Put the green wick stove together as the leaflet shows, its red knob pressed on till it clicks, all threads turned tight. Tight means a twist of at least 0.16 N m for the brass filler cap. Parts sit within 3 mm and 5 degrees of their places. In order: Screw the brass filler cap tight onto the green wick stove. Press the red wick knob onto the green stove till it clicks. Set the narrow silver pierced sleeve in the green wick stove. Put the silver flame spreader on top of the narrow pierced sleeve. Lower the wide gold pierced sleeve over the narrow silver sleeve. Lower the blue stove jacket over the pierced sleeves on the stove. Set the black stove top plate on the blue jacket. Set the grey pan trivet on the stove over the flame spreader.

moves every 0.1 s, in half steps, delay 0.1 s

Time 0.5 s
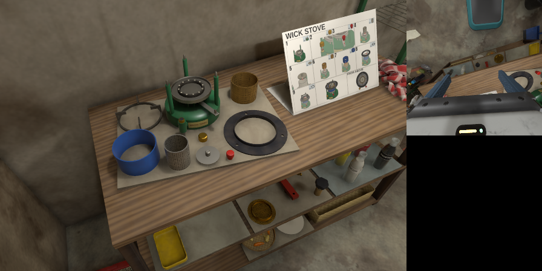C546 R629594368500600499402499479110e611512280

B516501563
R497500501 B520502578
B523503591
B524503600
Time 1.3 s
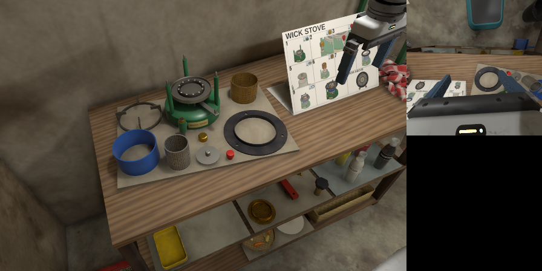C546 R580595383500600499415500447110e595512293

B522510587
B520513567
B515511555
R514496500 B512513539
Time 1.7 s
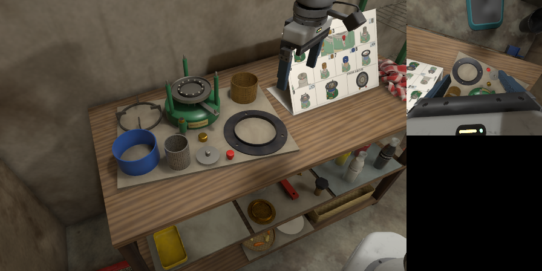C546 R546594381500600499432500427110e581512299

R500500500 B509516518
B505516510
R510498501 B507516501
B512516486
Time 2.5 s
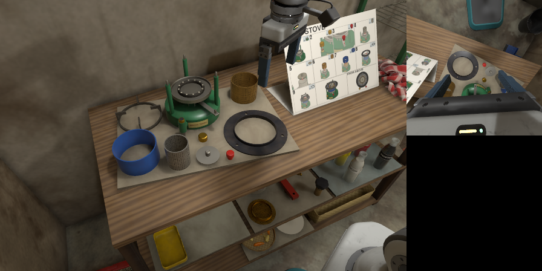C546 R540594389500600499431500428110e575512306

B536509377
R501502502500502500500 B536508371
R502500499 B535506371
B532504380
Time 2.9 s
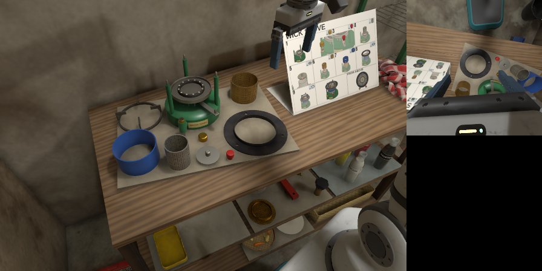C546 R552594403500600499419500441110e572512314

B526503391
B519502410
R500498497 B512499441
hold
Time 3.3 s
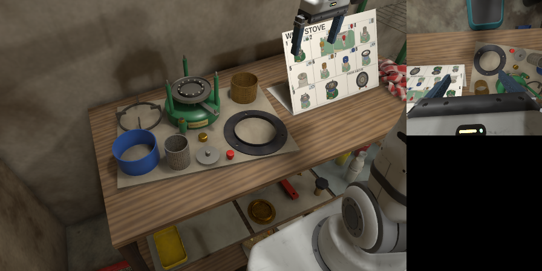C546 R570595415500600499409500458110e572512325

R497498498500498500500
R497498498
hold
hold
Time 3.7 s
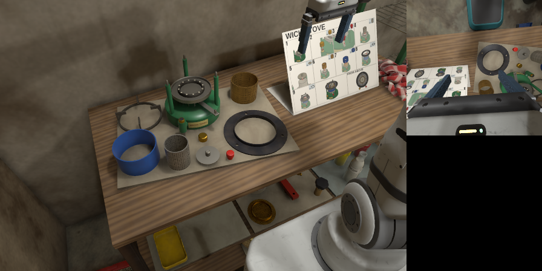C546 R573595415500600499408499460110e572512325

hold
hold
hold
hold
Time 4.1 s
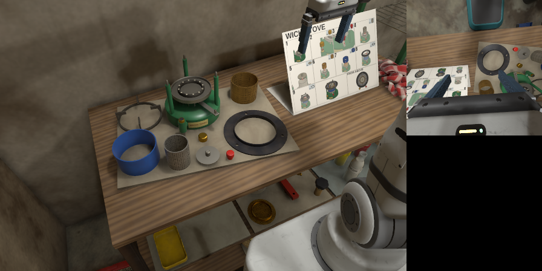C546 R573594415500600499408500460110e572512325

hold
R493506500500494500460 B500500500
R481514499500486500460
R462528497500472500460
R445540497500460500460
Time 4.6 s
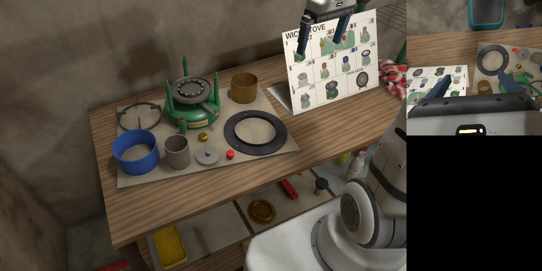C546 R570596415500600499411500454100e572512326

R428552497500448500460
R416560496500440500460
R412564495502436501500
R410564494502436501500
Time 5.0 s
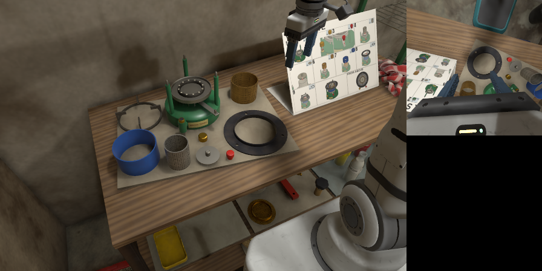C546 R555607414501600499434500425064e568513330

R409564495502436501500
R409564495500434500500
R411564496500434500500
R412564495500436500500
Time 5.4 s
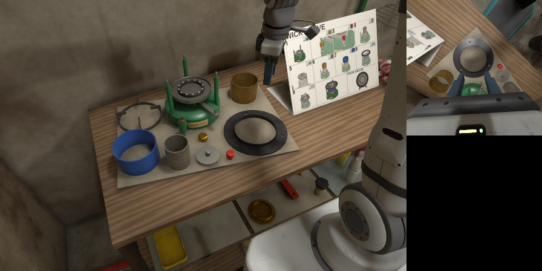C546 R537620413501600499475500403046e561516337

R412564495500436503500
R410564494500436503500
R412564495502436501500
R410564494500436500500
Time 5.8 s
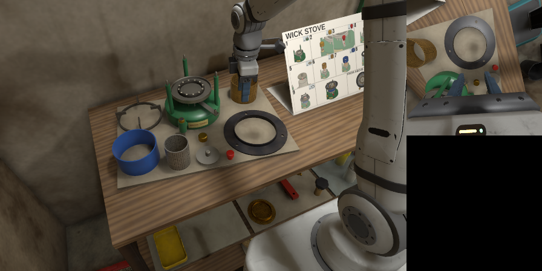C546 R519633412500600500519500402046e552520345

R409564495500434500500
R411566496500434500500
R415566494502436501500
R423568493502440501500
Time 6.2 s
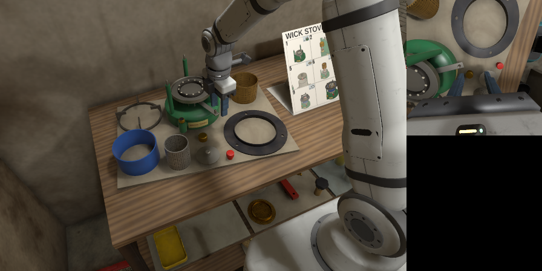C546 R501647411501600500561499421046e539528353

R444570496502452501500
R468572499500464500500
R487556501499478502500
R496538499499488502500
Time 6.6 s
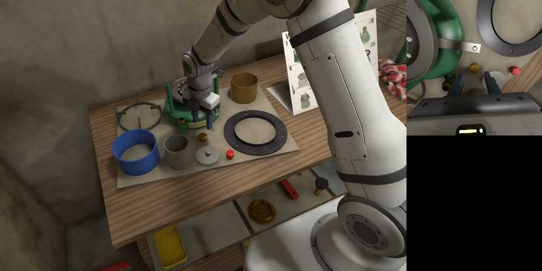C546 R491661410501600500583499444046e531536359

R500516500502496501500
R501506498
hold
hold
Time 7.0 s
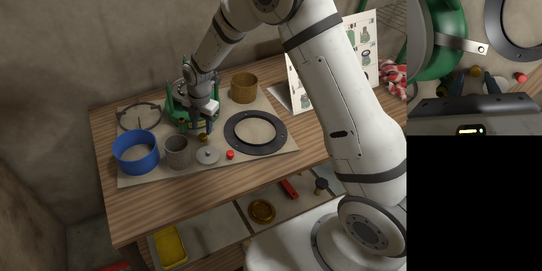C546 R491665410500600500585500447046e530537360

hold
R503508500
R502518497
R502532497
R502538497
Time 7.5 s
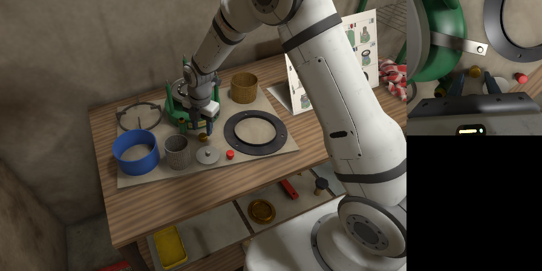C546 R491667410500600500585500447046e529539361

R501536498
R500526500
R500514500
hold
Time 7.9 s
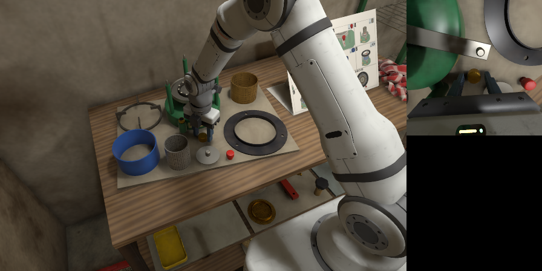C546 R492674409500600500585500447046e527542364

hold
R500498500500500500493
hold
hold
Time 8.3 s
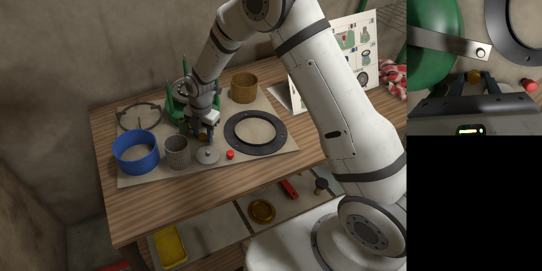C546 R492674409500600500585500447041e527542364

R500500500500500500493
hold
R500500500500500500493
hold
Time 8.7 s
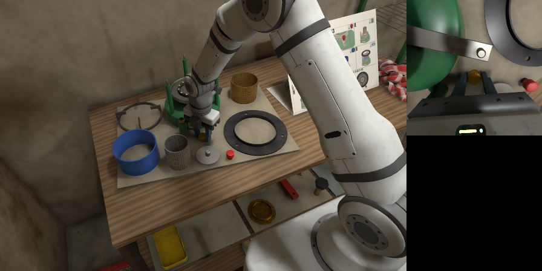C546 R492674410500600500585500447030e527542364

R501500498500500500493
hold
R501498498500500500493
R500498500500500500504
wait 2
R500500500
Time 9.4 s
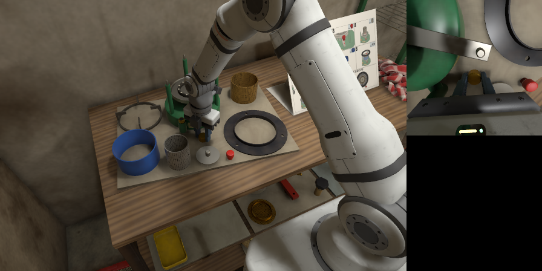C546 R492674409500600500585500447030e527542364

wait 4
R500488500500494500500
R500472500500486500500
R498452499500474500500
R497438500500466500500
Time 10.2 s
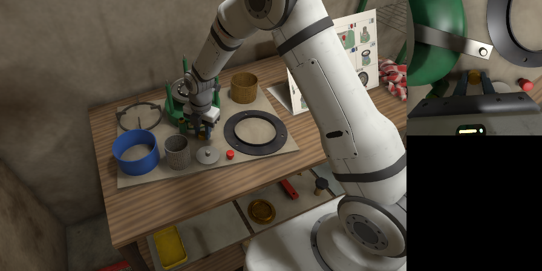C546 R492669409500600500589500455030e529539361

R493434502500460500500
R489438505500458500500
R484446505498458499500
R478454506500458500500
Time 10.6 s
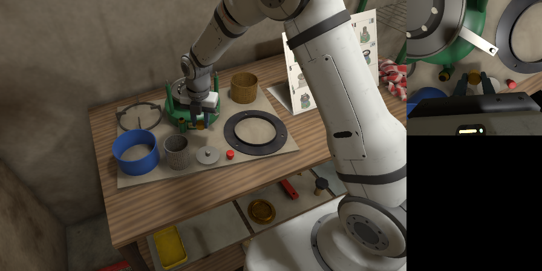C546 R490658410500600500598500478030e532535358

R471464509500458500500
R466472512500460500500
R461478516500460500500
R457486515500460500500
